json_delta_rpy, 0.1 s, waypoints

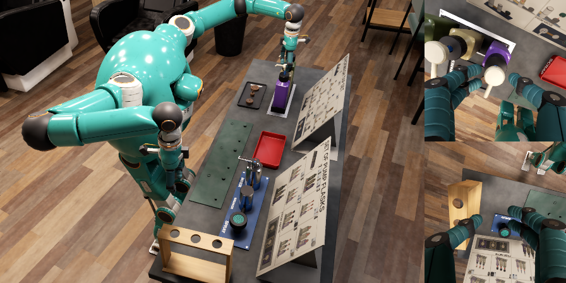R 269 -434 1092, 0 0 -100, -26 97 0, 36, tips 0 -27 145, 12 26 147, -12 26 147. L 461 365 1045, 0 4 -100, 33 -94 -4, 38, tips 0 28 145, 12 -27 147, -12 -27 146. Base. Camera 572 -1028 1866, -22 69 -69, 95 31 0

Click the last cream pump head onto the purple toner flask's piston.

{"right": {"position": {"x": 0.6, "y": 0.2, "z": -0.2}, "thumb": {"thumb_x": 0.0, "thumb_y": 0.1, "thumb_z": 0.0}, "index": {"index_x": 0.0, "index_y": 0.1, "index_z": -0.1}, "middle": {"middle_x": 0.0, "middle_y": -0.7, "middle_z": 0.0}}, "left": {"position": {"x": -0.5, "y": -0.2, "z": 17.0}, "thumb": {"thumb_x": 0.0, "thumb_y": 0.7, "thumb_z": -0.1}, "index": {"index_x": 0.0, "index_y": -0.2, "index_z": -0.1}, "middle": {"middle_x": 0.0, "middle_y": -0.2, "middle_z": -0.1}}, "base": {"forward": 0.0, "left": 0.7, "turn_left": 0.0}}
